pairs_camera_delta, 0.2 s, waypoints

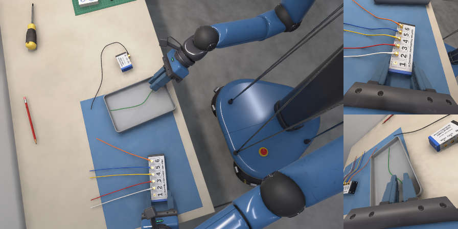R -58 -101 881, -72 56 41, -23 -75 62, 15. L -36 245 783, -7 -46 88, 99 -10 2, 50. Camera 840, -1 -30 -96

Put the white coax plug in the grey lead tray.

R: position x=+0 y=-2 z=-6 | L: position x=+0 y=+0 z=+0 grip=-10
